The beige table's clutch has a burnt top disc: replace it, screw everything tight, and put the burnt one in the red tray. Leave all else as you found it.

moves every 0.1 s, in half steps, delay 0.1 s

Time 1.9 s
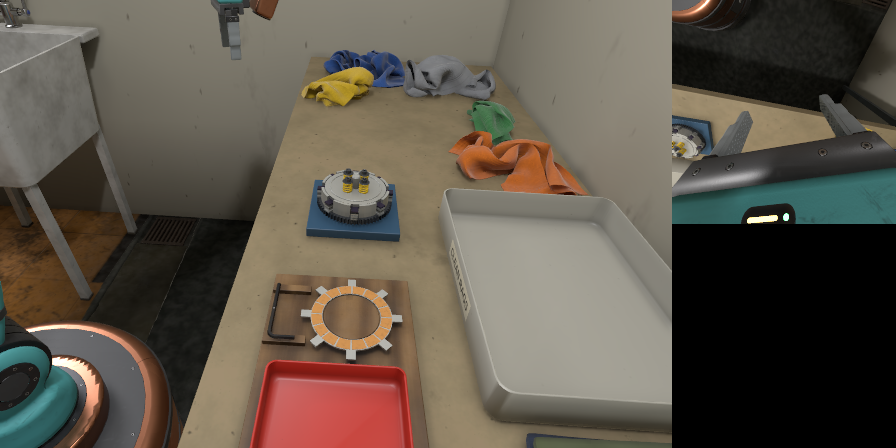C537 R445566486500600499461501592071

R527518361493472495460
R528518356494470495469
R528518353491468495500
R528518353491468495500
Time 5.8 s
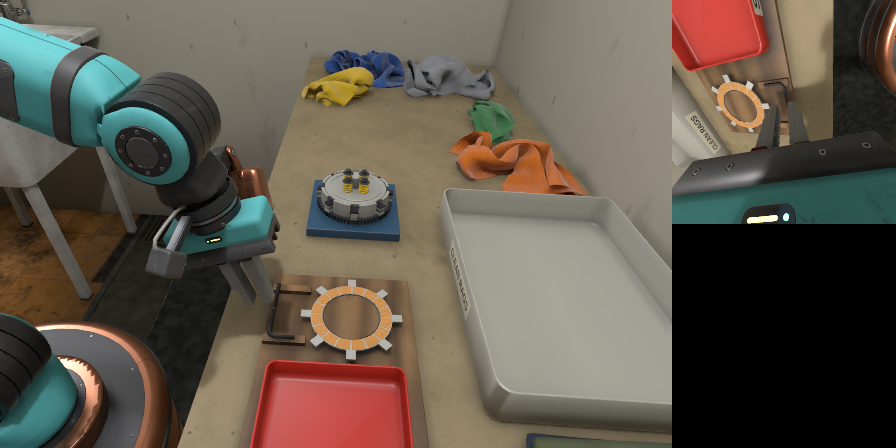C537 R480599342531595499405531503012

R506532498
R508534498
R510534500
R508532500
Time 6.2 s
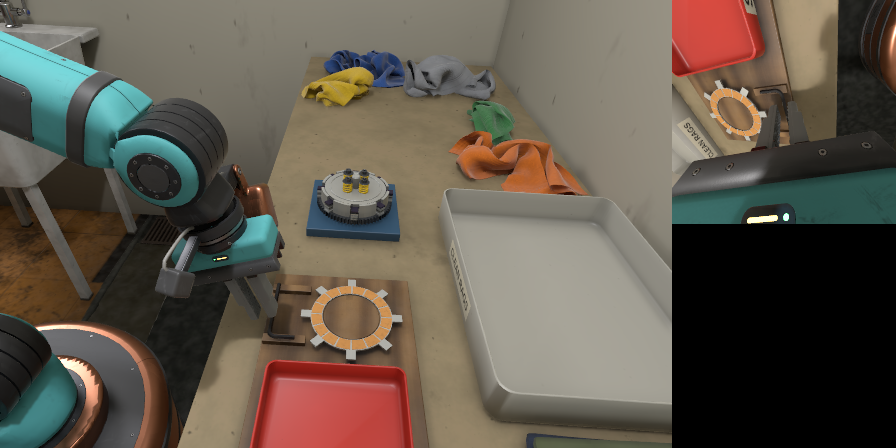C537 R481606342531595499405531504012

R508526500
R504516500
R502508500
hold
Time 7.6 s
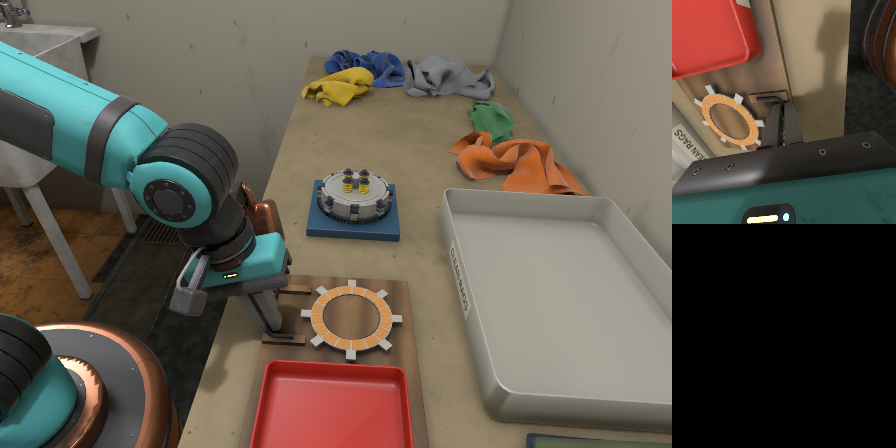C537 R482610342531595499405531503004

R477386537500486512500
R485400572500482516500
R497426606500480518500
R508458632499478518500
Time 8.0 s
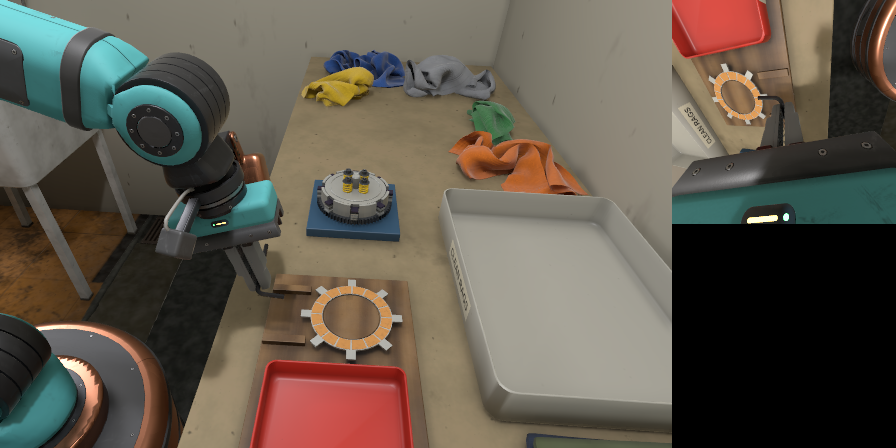C537 R479591349524597501403525496004

R515478645499478518500
R516490648498478518500
R518492649500478516500
R517494648499478516500
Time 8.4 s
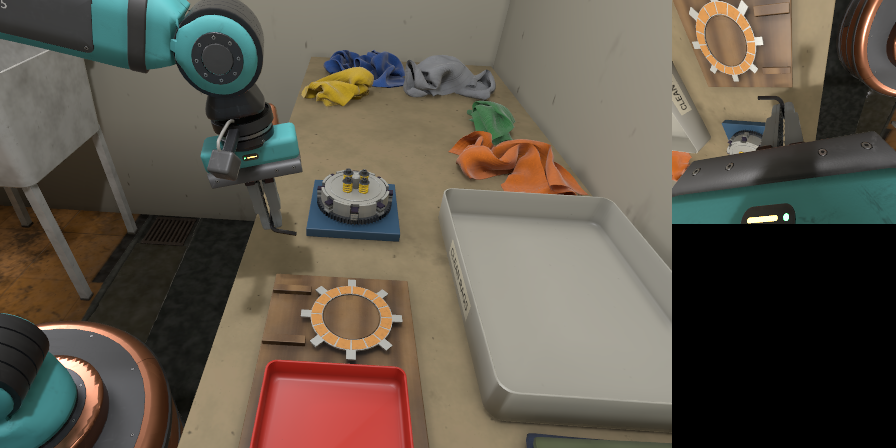C537 R481588370515599501402515485004

R517494648499480516500
R516494639497480516500
R514496623497482514500
R510500596499486512500
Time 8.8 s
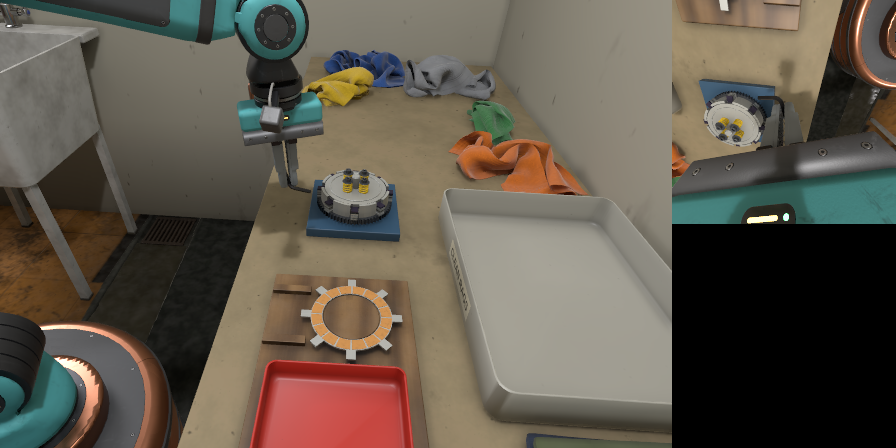C537 R484587394506600501404506473004

R508506569500490508500
R503506541
hold
hold
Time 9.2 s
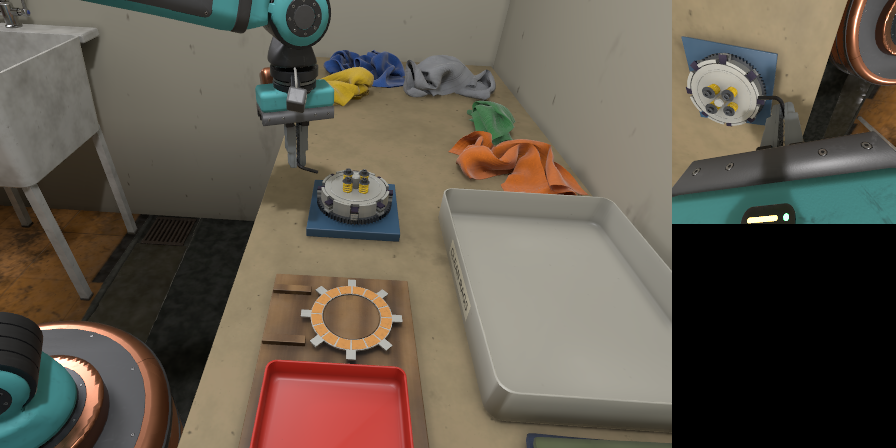C537 R486587408500600500406500466004

R500498500
hold
hold
hold
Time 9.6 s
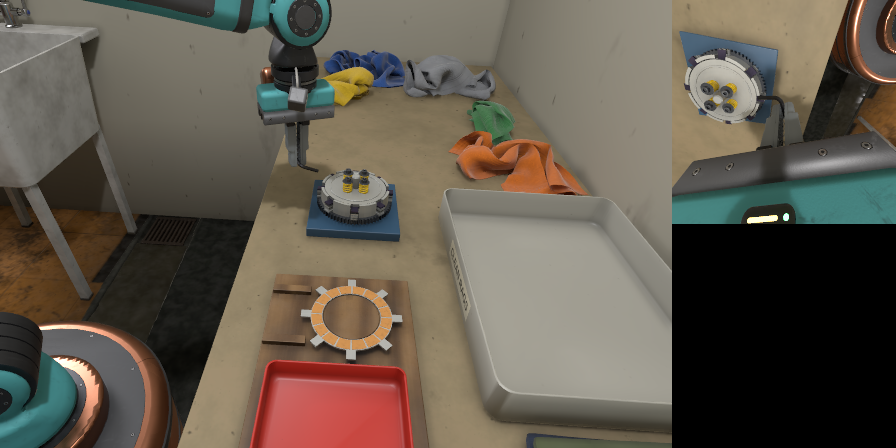C537 R486587409500600500406500466004

R499516497500500500508
R498534495
R498546493
R500546494
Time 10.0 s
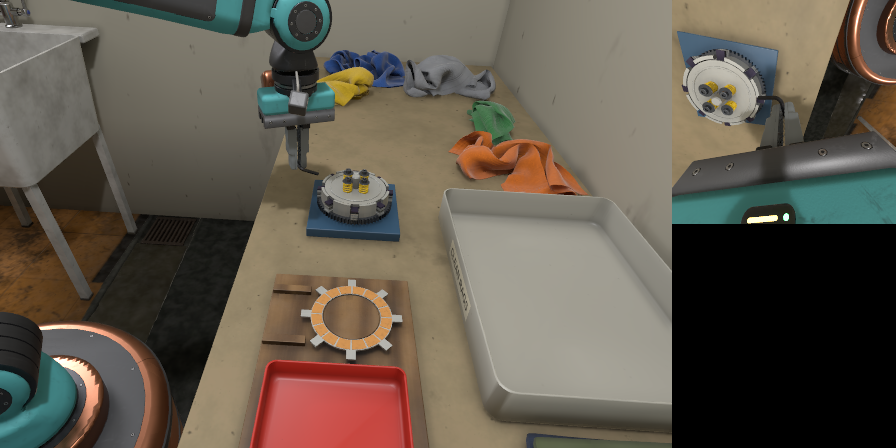C537 R486590408500600500406500466005

R501540496
R504532499
R508518501
R513502505
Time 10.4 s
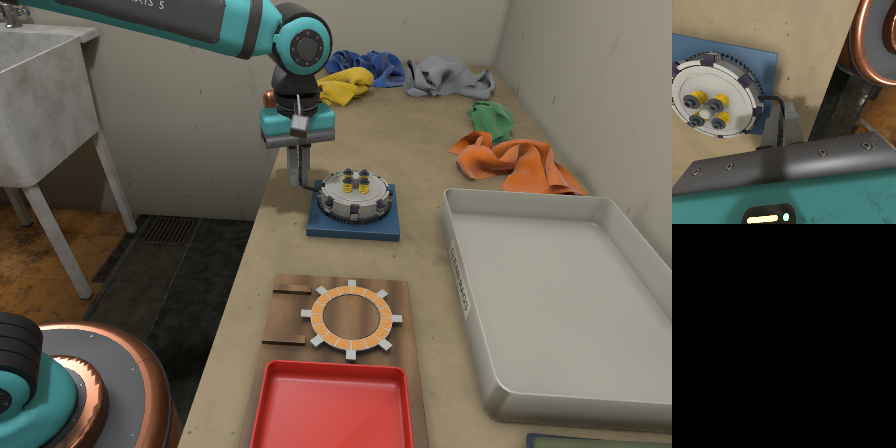C537 R487597408500600500406500466005

R515490505500502500500
R513484505
R511482504
R515484505
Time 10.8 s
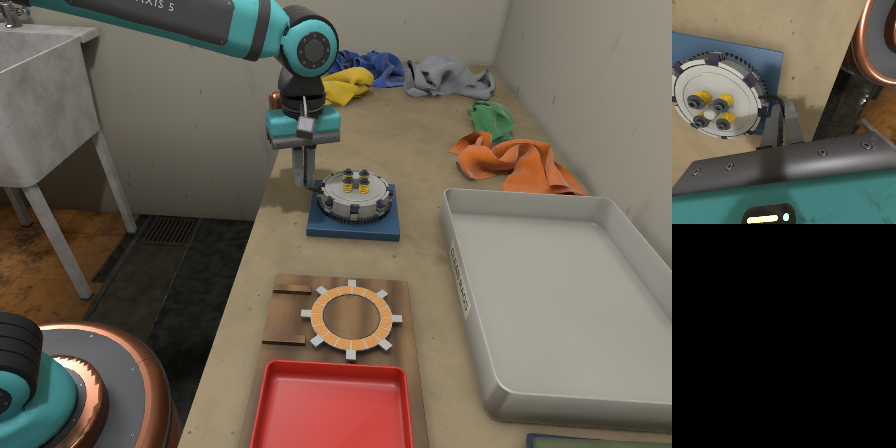C537 R489597409500600500406500467005

R517484506
R519488507
R521490505501498498508
R521492505
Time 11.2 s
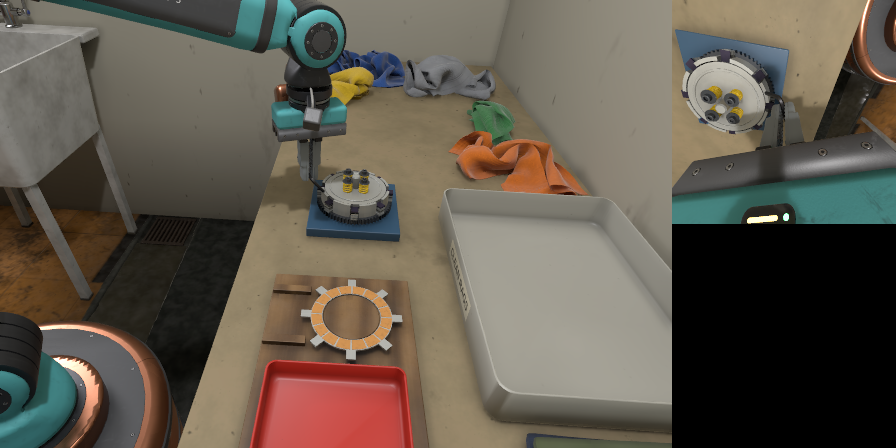C537 R491594410500600500406500467005

hold
R506498502500500500500
R500498500
hold
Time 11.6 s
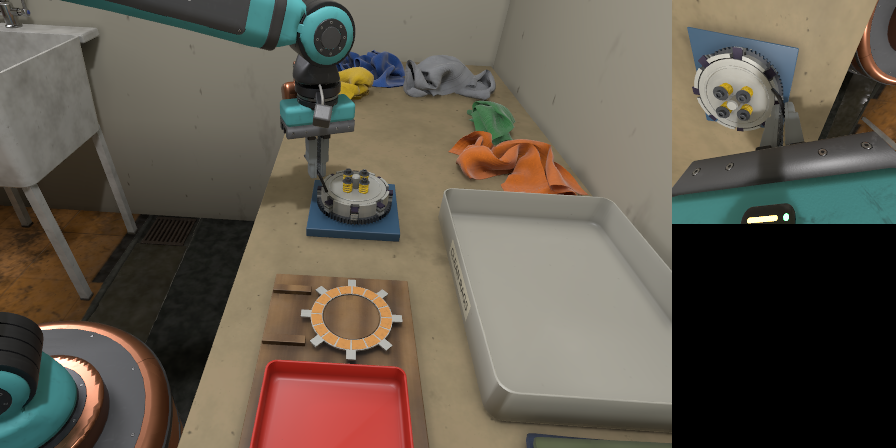C537 R494594411500600500406500466005

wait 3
R496476499500500500490
R496456499500498500500
R504440501500482500500
R515442505500466500500
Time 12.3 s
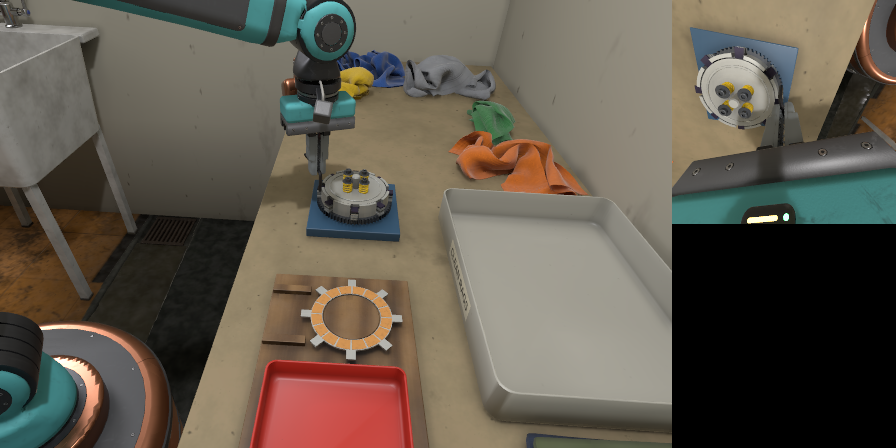C537 R494591410500600500406500466004

R525456507500458500500
R529470509500462500500
R520484504500476500500
R511492502500488500500
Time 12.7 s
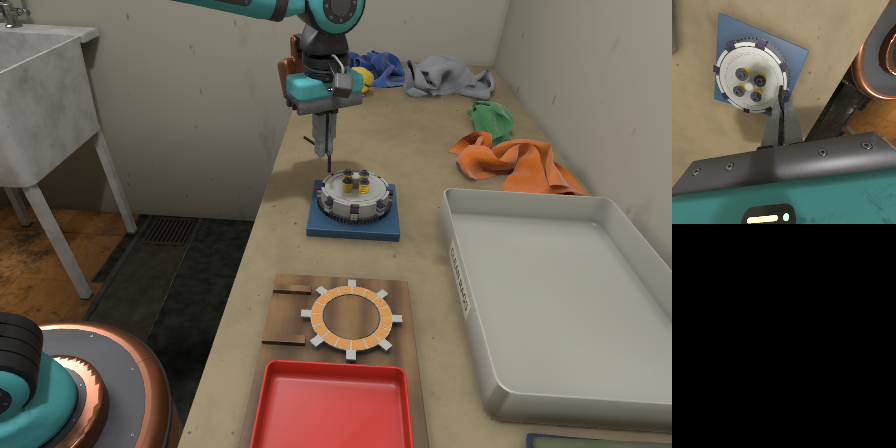C537 R498583412500600500415500448004

hold
hold
hold
R509498504503544499500
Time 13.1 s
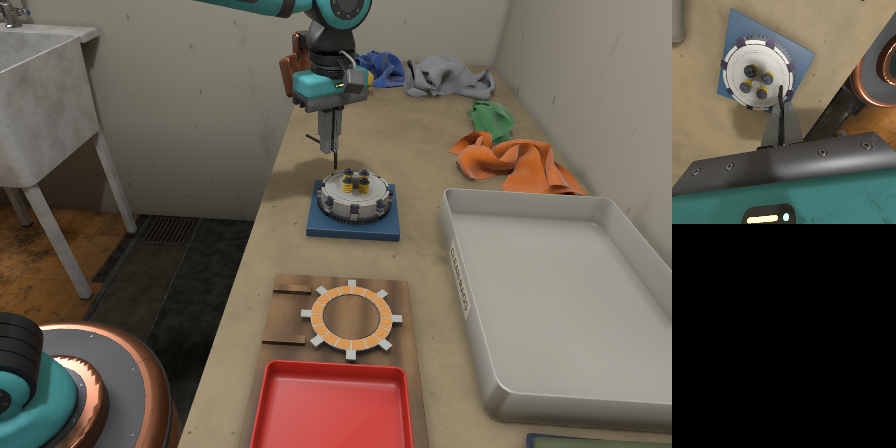C537 R499582412500600500418500443004

R520498506503590499500
R529500506503624499500
R532502501503634499500
R531500496503636496500
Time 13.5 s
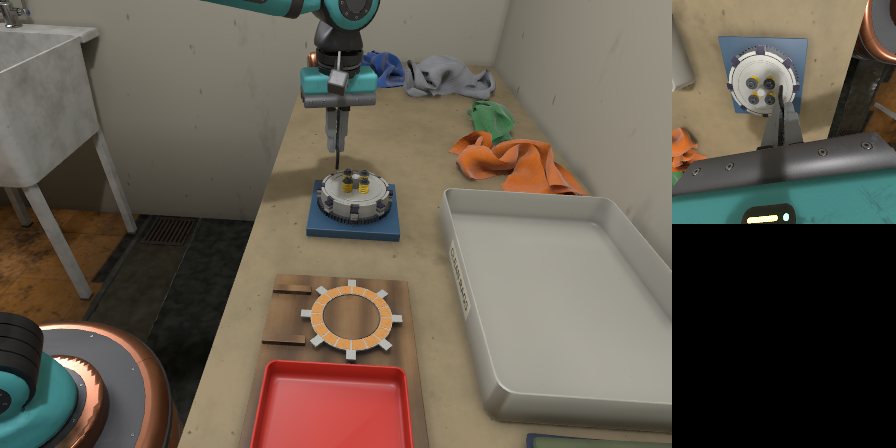C537 R503583413500600501400500499004

R530498490504636496500
R528498486503636495500
R525500481503636497500
R522500478499636496500
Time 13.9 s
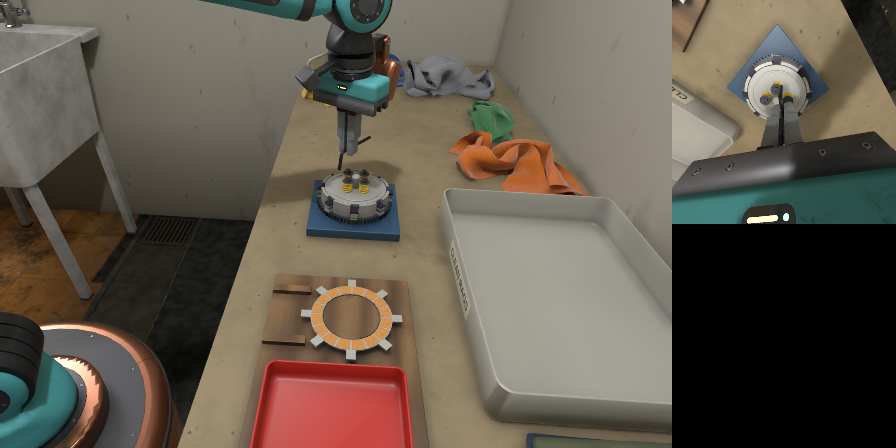C537 R508583411503600502423501564004

R517500477499636496500
R511500476498638496500
R505500476498638495500
R500500476499638496500
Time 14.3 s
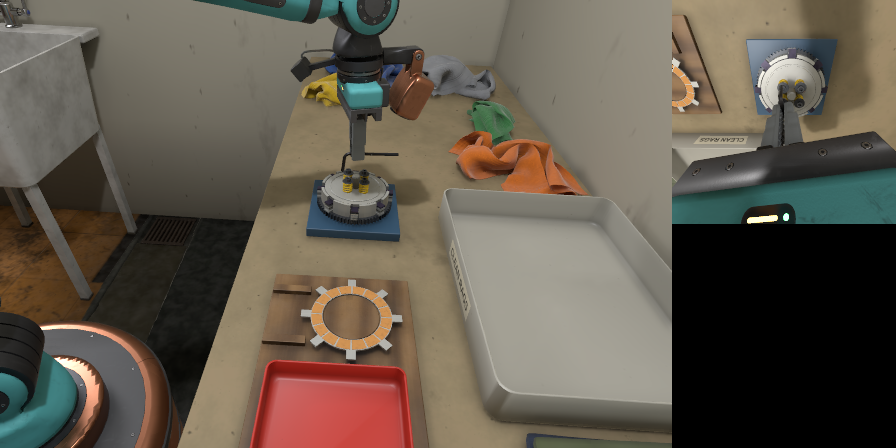C537 R511583408505600498493502600004

R495498476498636496500
R491500478498636499500
R488500484496636500500
R483502487494636499500
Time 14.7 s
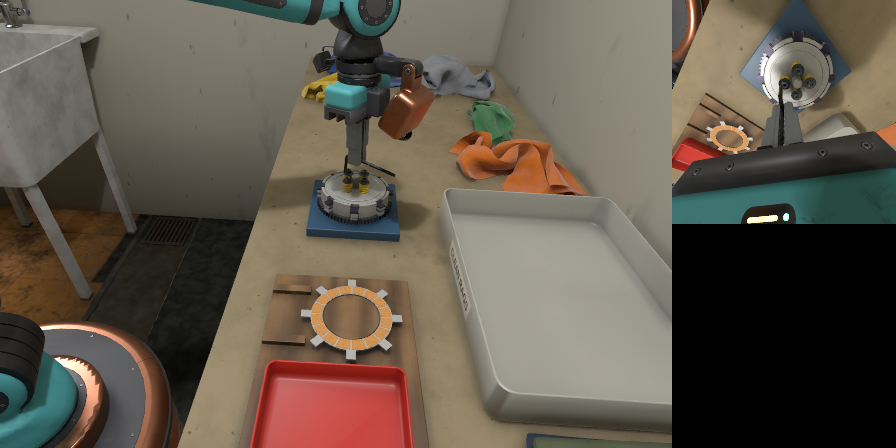C537 R510584403503600493574503567004

R481502491494636500500
R477502496495638501500
R477502500497638503500
R477504505497638504500
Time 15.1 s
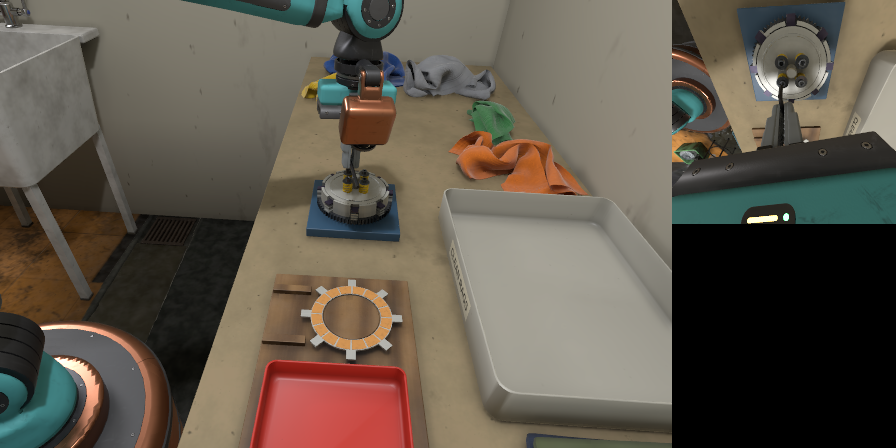C537 R507585403495599491600504493004

R479504509496630502500
R483502507499592502500
hold
R496498501501516502500
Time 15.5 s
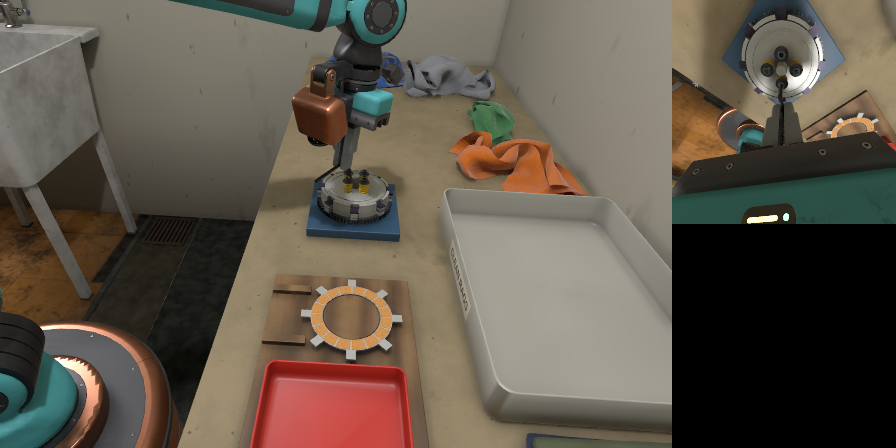C537 R505585404490599494580505440004

hold
hold
hold
R499502498500496500500
R500506497500492500500
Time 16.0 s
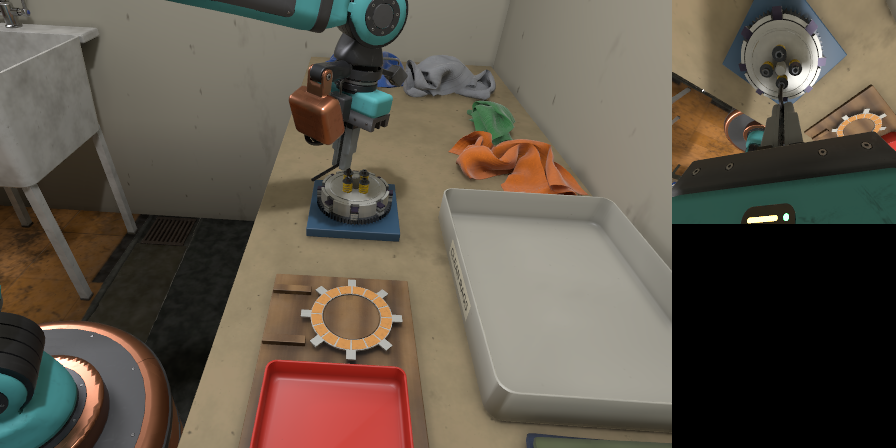C537 R504585404489599494578505437004

R500508497500486500500
R500506497499484498500
R502504499499482498500
R502502499500480500500
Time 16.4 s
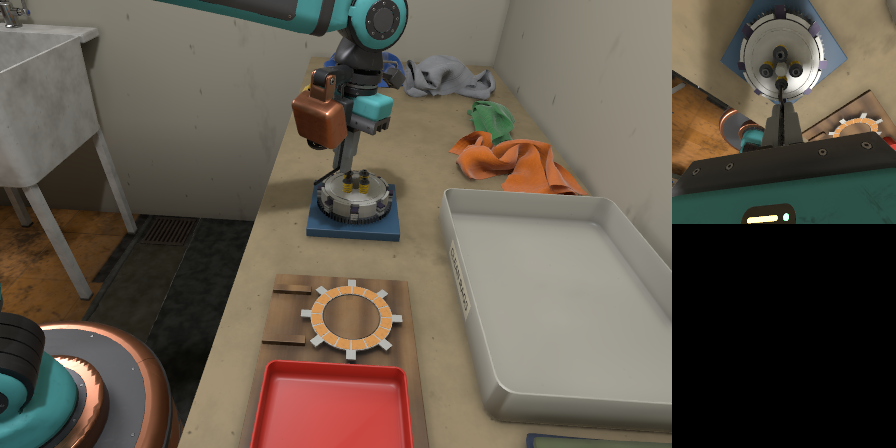C537 R505587404489599494581505442004

R503502498500472500500
R505500497500462500500
R507500496502446499500
R511498495502428499500
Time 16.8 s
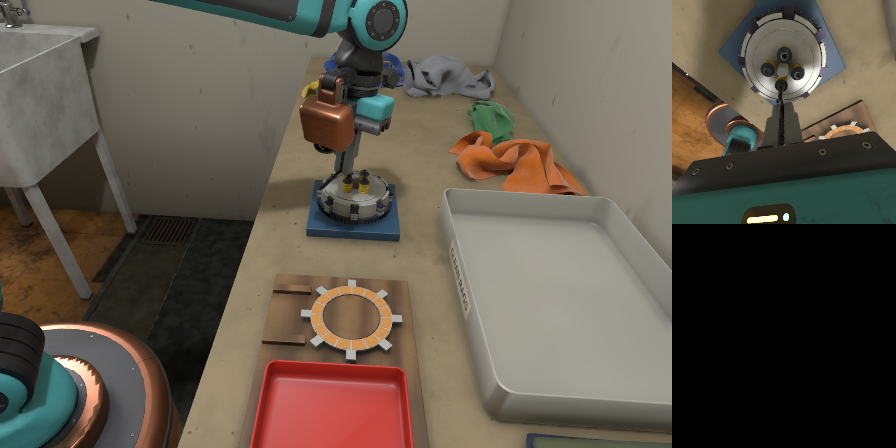C537 R505587403490599491590505457004

R516498496502406499500
R520498498500390500500
R521498503500376498500
R522498508500366498500
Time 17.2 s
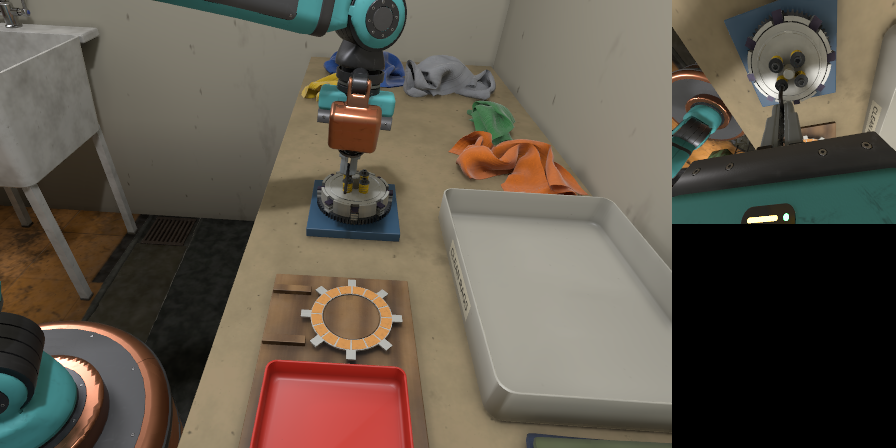C537 R508587403496599488599506510004

R520498512502360498500
R517498516502358501500
R514498519502358501500
R509498521501362499500
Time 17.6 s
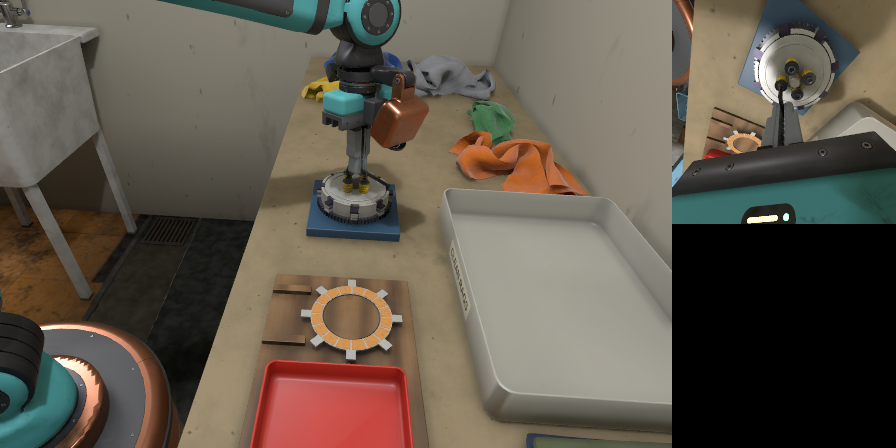C537 R512587404504599488569505573004

R505498523502364499500
R498498524502364499500
R495498523502366500500
R491498522502368500500
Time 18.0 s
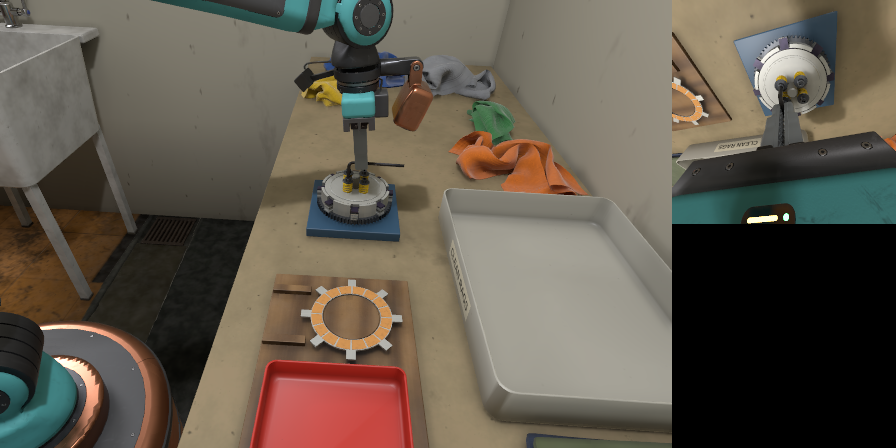C537 R513587409512599496485505599004

R487498519500370500500
R483498516500370500500
R481498513500370500500
R478498509501370501500
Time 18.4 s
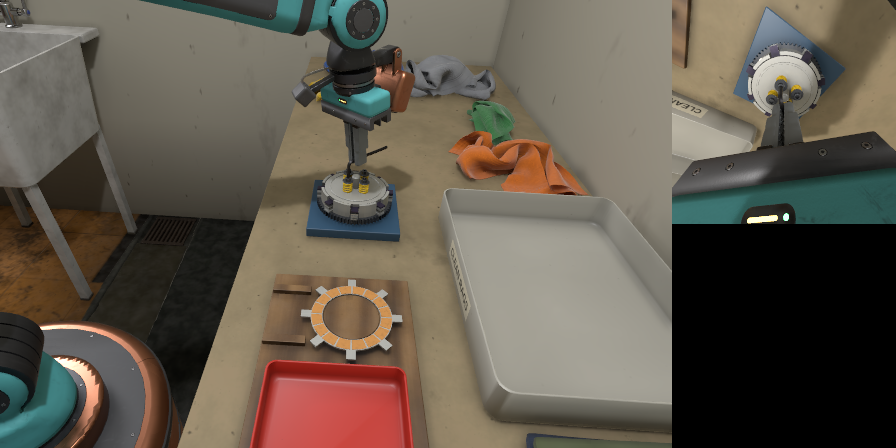C537 R511587412512599505427505568004

R475498506500368500500
R475498501500366500500
R475498496500364500500
R476498491500364500500
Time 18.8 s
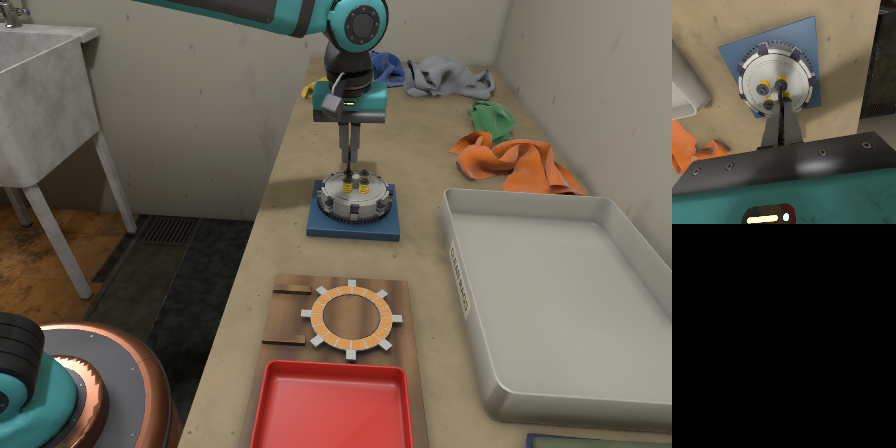C537 R508587413505599511400505498004

R478498487500364500500
R480498482500362500500
R484498481500368500500
R491498484500404500500
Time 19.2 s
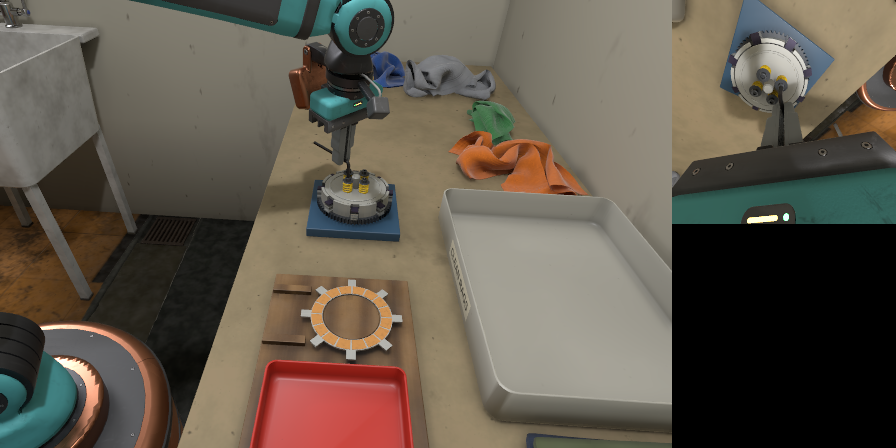C537 R504587411494599511440505420004

R495498491
hold
hold
hold
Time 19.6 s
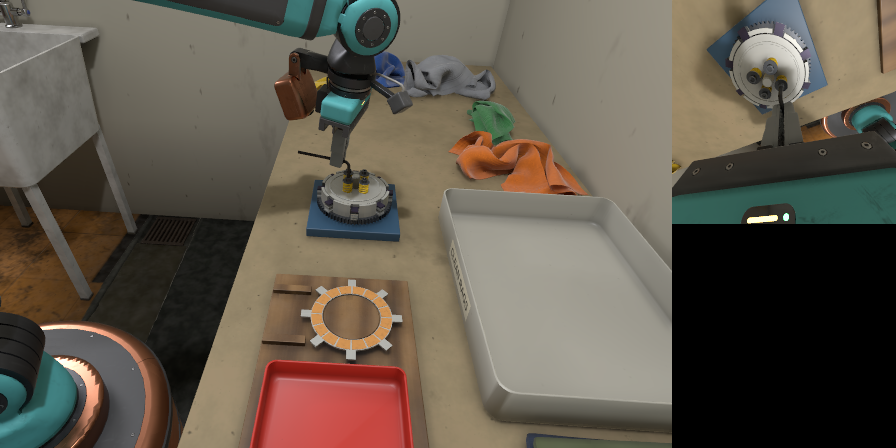C537 R503587410490599508468505405004

R500490500500506500500
R501484502500518500500
R503480508499550498500
R508482514499586498500
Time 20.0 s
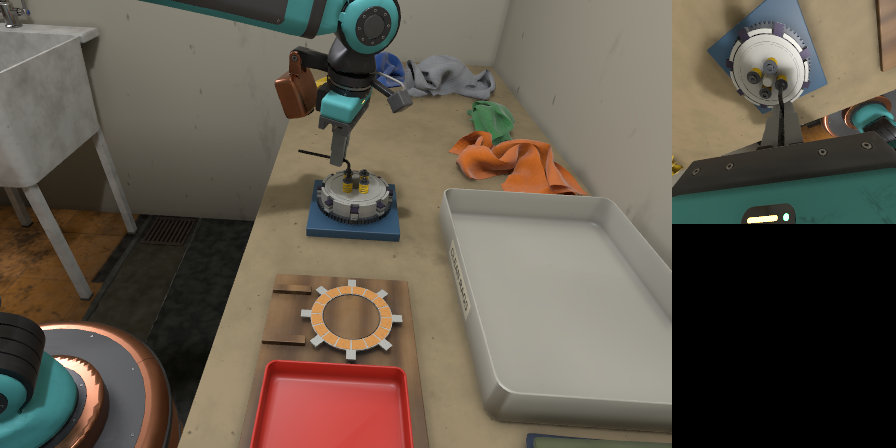C537 R503586410490599509465505407004

R514486520499616498500
R520488520502630499500
R526492517501634499500
R528494513501632498500
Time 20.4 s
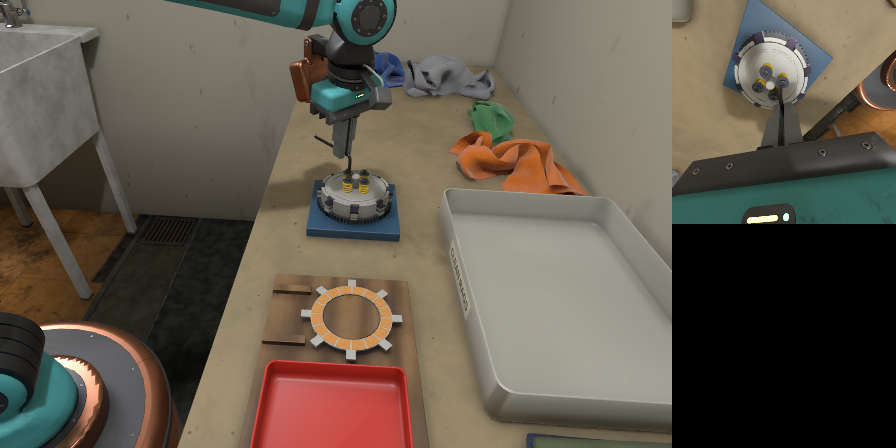C537 R506584413498599512414504450004

R531496510500632500500
R532498506500632500500
R528498501500632498500
R528498496500632498500
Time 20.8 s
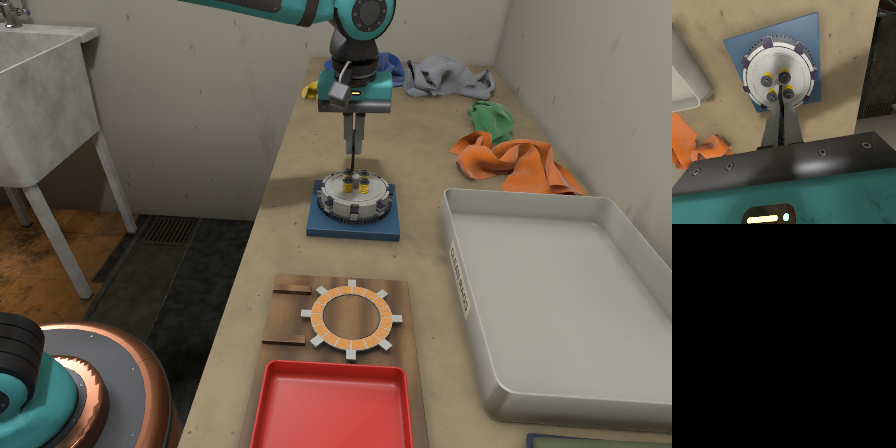C537 R511584415506599510401504515004

R523496494499632498500
R523496488502632499500
R519498485500630500500
R515498484500630500500
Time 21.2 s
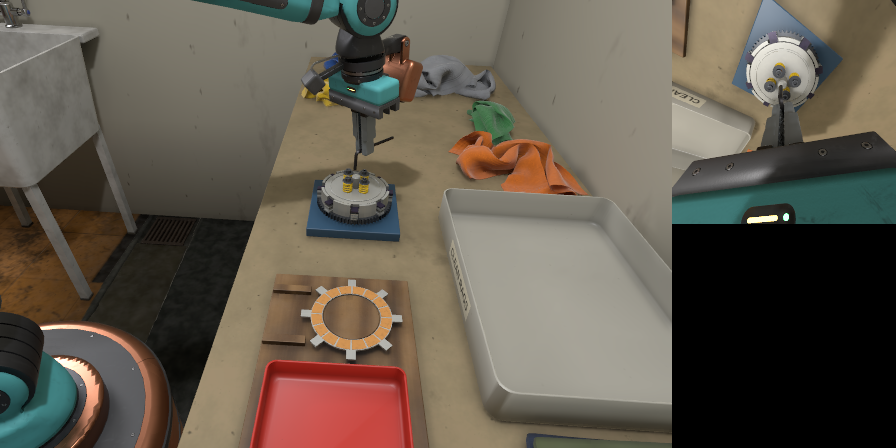C537 R515584414512599503440505580004

R510498485498632499500
R504498485498634499500
R501498484498636500500
R496498484500638500500
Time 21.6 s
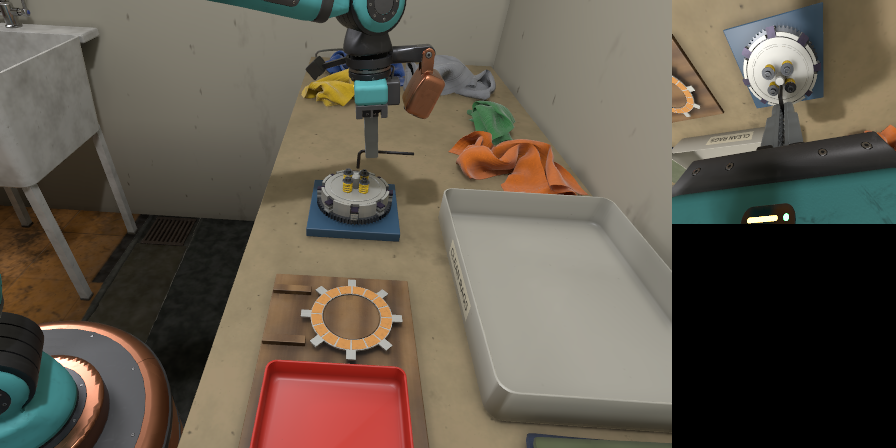C537 R518584411510599494513505599004

R493496486500638500500
R488496491500640500500
R485498495499642501500
R483500500499644502500
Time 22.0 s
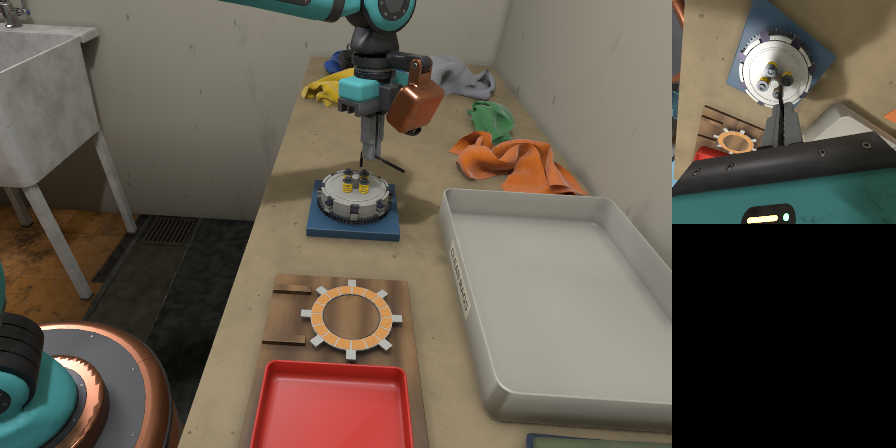C537 R517584409503599489581504559004

R481502503499644502500
R478504508500644500500
R476506510500642500500
R481506508500610500500
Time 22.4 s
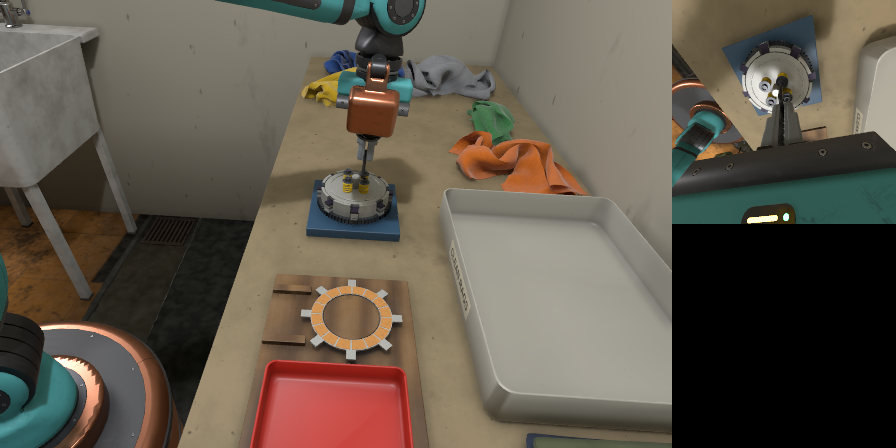C537 R514584409493599490598505479004

R489502505500564500500
hold
R496498501500506500500
R497498500
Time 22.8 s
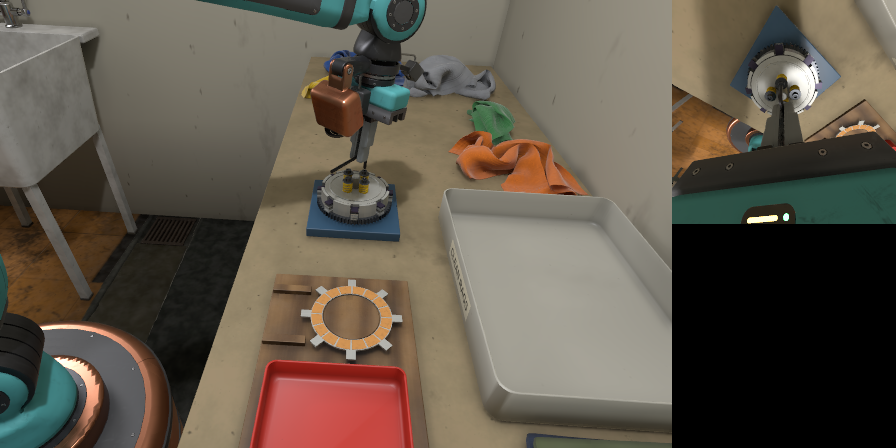C537 R512585411489599494576505435004

hold
hold
R499502498500496500500
R499506498500492500500
R500508497500486500500
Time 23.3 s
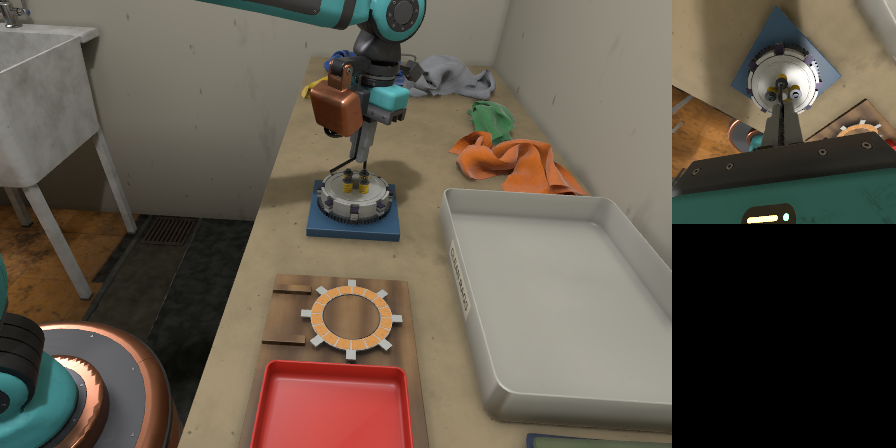C537 R512586411489599494576505435004

R502506499500484500500
R502504499500482500500
R500504497500480500500
R503504498500470500500
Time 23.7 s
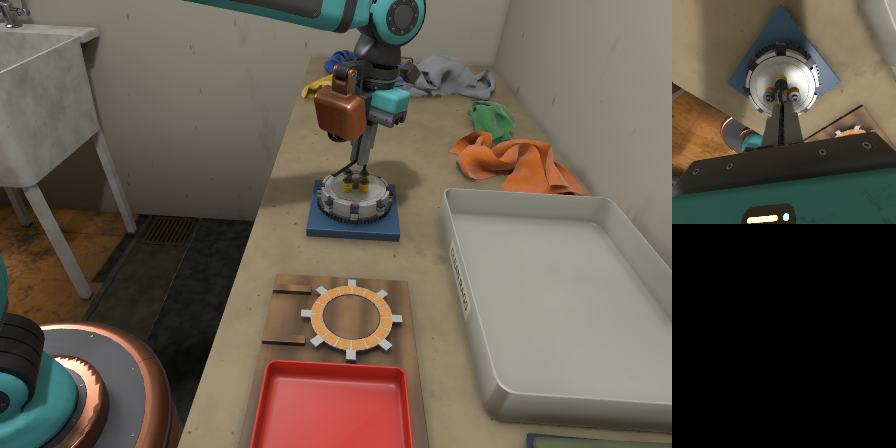C537 R512587410490599493581505442004

R505502497500458500500
R507498496500442500500
R512498496500424500500
R516498497500402500500
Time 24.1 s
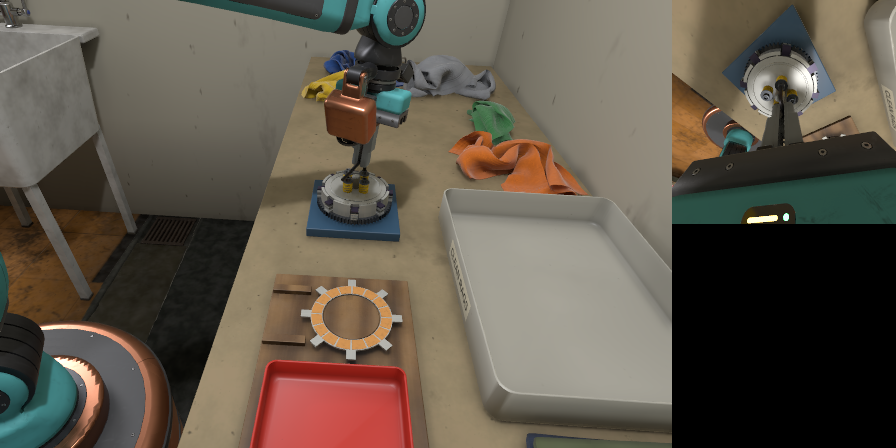C537 R513587410491599491593505465004

R520498498502386499500
R523498503502372500500
R522498508502362500500
R520498512500358498500
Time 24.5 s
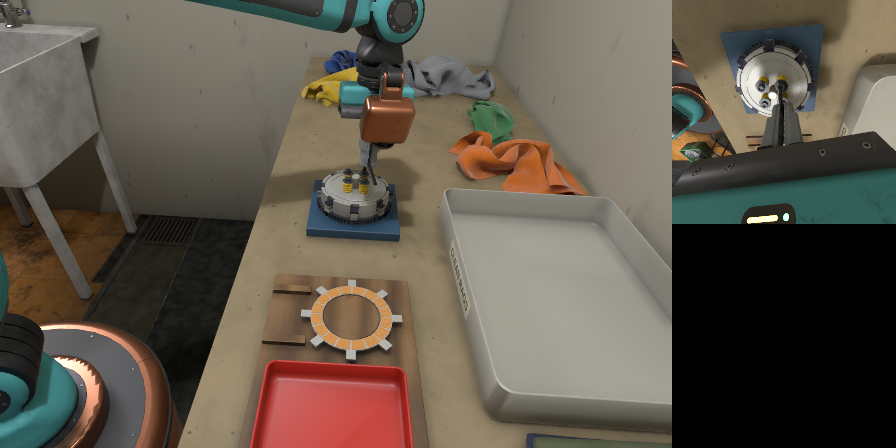C537 R516587409497599488598505521004

R516498518501356498500
R513498519503358500500
R509498522501360501500
R504498523501362502500
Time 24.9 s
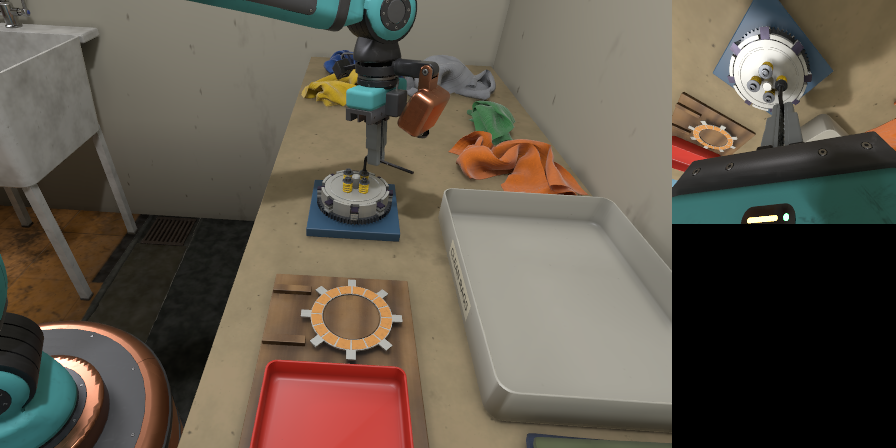C537 R520587412508599490541505591004

R497498524502362499500
R493498523502364500500
R488498521502366500500
R484498520500368500500
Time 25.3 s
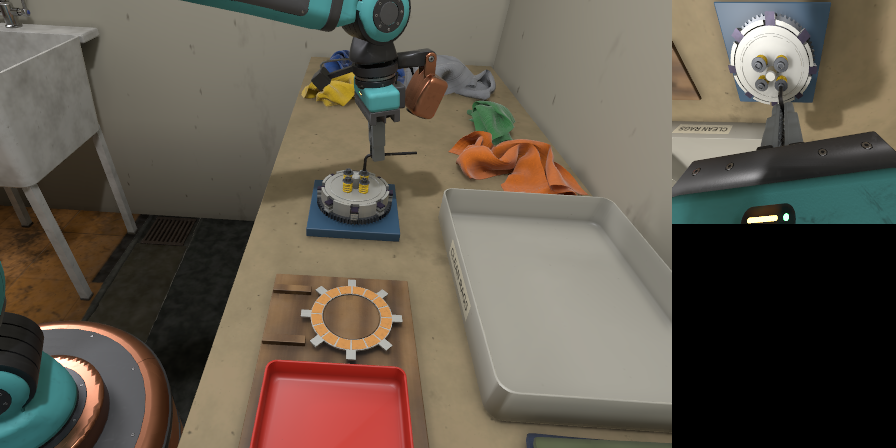C537 R520587416513599498472505596004

R480498517500368500500
R479498514500370500500
R478498508501370502500
R477498504501370502500
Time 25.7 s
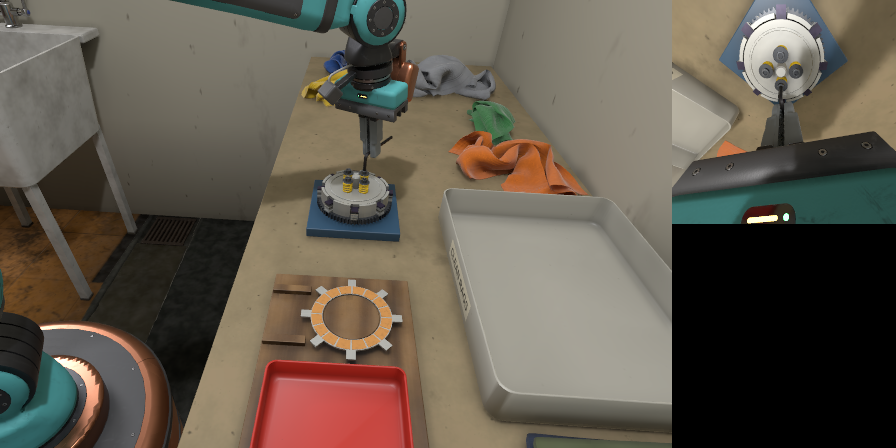C537 R517587419510599508409506541004

R475498500501368502500
R475498495500368500500
R477498491500366500500
R479498486500364500500
